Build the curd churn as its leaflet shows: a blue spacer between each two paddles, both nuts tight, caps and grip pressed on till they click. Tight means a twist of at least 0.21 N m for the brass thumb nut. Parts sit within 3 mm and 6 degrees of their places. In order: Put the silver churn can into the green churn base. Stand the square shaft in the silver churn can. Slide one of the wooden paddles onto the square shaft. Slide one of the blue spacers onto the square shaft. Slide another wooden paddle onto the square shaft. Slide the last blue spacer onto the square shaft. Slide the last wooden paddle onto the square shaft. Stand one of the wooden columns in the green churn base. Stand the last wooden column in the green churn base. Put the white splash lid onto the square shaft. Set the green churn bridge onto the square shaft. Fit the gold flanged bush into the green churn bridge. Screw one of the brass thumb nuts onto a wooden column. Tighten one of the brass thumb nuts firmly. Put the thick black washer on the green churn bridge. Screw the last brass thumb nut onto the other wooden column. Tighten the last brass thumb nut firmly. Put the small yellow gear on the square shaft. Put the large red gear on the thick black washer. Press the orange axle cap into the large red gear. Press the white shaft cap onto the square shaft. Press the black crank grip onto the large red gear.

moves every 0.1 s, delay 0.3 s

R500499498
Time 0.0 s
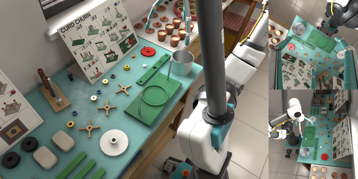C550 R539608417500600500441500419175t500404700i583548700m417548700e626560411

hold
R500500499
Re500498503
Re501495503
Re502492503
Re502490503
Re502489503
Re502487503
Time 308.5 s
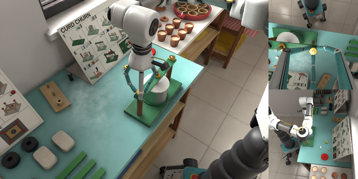C550 R508646370500600501412500453027t500480699i517510700m482510699e550582447

R501499499500573501500t500513496i482492493m515489494
R501498499501574501500t500512496
R501498499501575501500m515489494
R501498499500575500500i482493493
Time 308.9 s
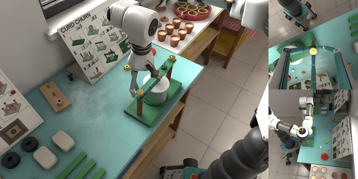C550 R508646370501600500403500522024t500482699i516508699m484510699e550582447

R501498499500575500500
R501498499500575501500e504502503
R501498499500575501500
R502498499501575501500
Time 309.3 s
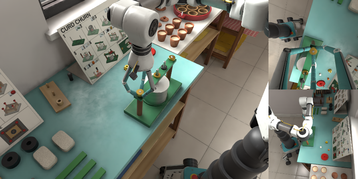C550 R508646370500600500449500586024t500482698i516509699m484510699e550584447

R502498499500575500500
R502498499500575500500
R502498498500575500500
R502498498501575500500e502501502
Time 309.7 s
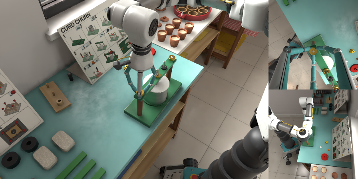C550 R508646370500600500528500596024t500482699i516509699m484510699e550585447

R501498498501575500500
R501498498501575500500
R501498498500575501500
R501498498500575501500i482494494m514488494
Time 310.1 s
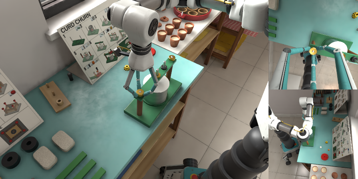C550 R508646371500600500589500545024t500482699i516509699m484510699e550586446

R501498498500575501500
R501498498500575500500
R501498498501575500500
R501498498501575500500
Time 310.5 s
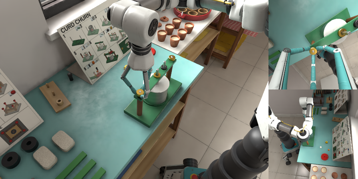C550 R508646371500600500597500476024t500482699i516509699m484510699e551587446

R501498498501574500500i483493494m516490494
R500498498500566501500
R500498498500555501500t500509498i487494496m512492496
R500498498500536501500t500503499i496498499m504497499
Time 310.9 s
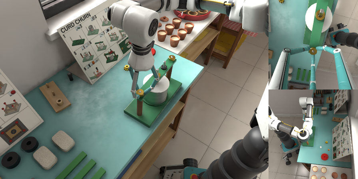C550 R508646371500600500549500413024t500482699i515509699m483509699e550589445

R500498498500517500500t500499500i500501500m499500500
R500499499500498500500t500499500i500501500m498500500e503496503
R501499499500482500500t500499500i501502500m498500500
R501499499500463500500t500498500m498501500
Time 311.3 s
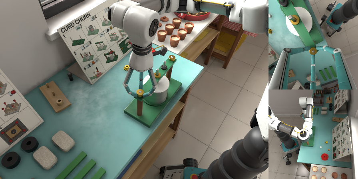C550 R508646370500600500487500401025t500481699i516509699m483509699e551591445

R501499499500447500500t500497500i503502500m497502500
R501499499500436500500
R501499499500431500500i503501500
R501499499500429500500t500499500m499501500
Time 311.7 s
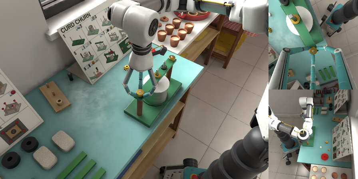C550 R508646370500600500499500400030t500479699i518511700m481510699e551590445

R501499499500428500500t500499500
R501499499500427500500t500499500i501500500
R501499499500427500500
R501499499500428500500e502492503
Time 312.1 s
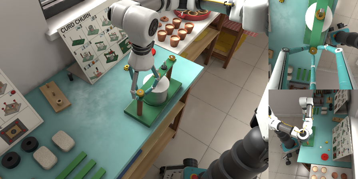C550 R508646370500600500565500424036t500476699i521512700m478512699e551589446

R501499499501428500500
R501498499500428500500
R501498498500428500500
R501499499500428500500
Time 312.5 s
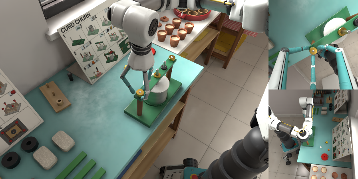C550 R508646370500600500600500502037t500475699i522512700m478512699e550587446

R501499499500428500500
R501499499500427500500
R501499499500427500500
R501499498500427499500
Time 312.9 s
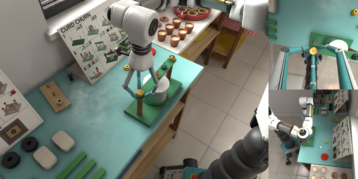C550 R508646370500600500569500572037t500475699i522512700m478512699e550585446

R501499498500428499500e502493503
R501499498500428499500
R501499499500428500500
R501498499500428500500
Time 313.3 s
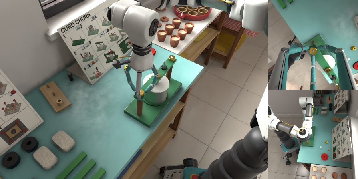C550 R508646370500600500497500600037t500475699i522512700m478512699e550584446

R501499499500428500500
R501499499500428500500
R501499499500427499500
R501499499500427499500
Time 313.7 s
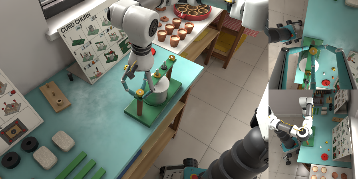C550 R508646370500600501434500575037t500475699i522512700m478512699e550583447

R501499499500429499500
R500499498500438500500
R501498499500450500500
R501498499500468500500
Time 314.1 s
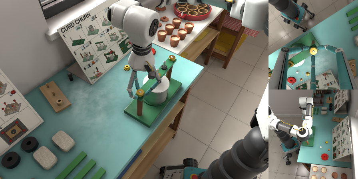C550 R508646370500600501400500496037t500475699i522512700m478512699e550582447

R501499499500483500500
R501499498500493500500
hold
hold
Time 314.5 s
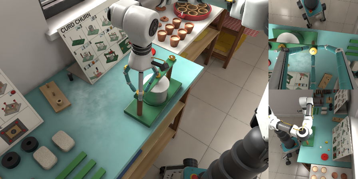C550 R508646370500600500414500449037t500475699i522512700m478512699e550581447

R501499499
Rt500502500i497499500m503499500
R501499499500501500500t500504500i495497500m504498500
R501499499500502500500m504498500
R501499499500506500500t500504500i495497500m504498500
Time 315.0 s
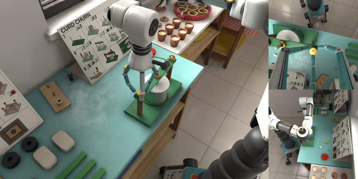C550 R508646370500600500417500444037t500475699i522512700m478512699e550581447

R500499499500511500500t500504501i495497500m504498500
R501499499500523500500i499500500m501500500e502499501
R501499499500536500500t500503499i494497498m505497498
R501499499500551500500t500508497i486493495m511492496
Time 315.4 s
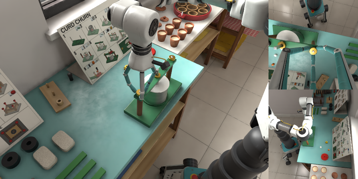C550 R508646370500600500416500445028t500480699i517510700m482510700e550582447

R501499498501563501500t500513495i480490492m517489493
R501499499501570501500i480491492m517489493
R501499499501573501500m516489494
R501498499500574500500e503501502
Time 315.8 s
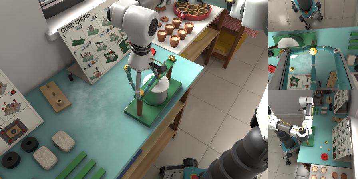C550 R508646370500600500401500484025t500482699i517508700m484510699e550582447

R501498499500575500500
R501498499500575500500
R501499499500575501500
R501499499500575501500
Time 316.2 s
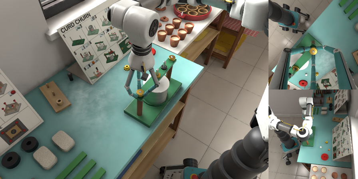C550 R508646370500600501419500559024t500482699i516508700m484510699e550583447

R501498499501575501500
R501498499500575500500
R501499499500575500500
R501499499500575500500e503502501
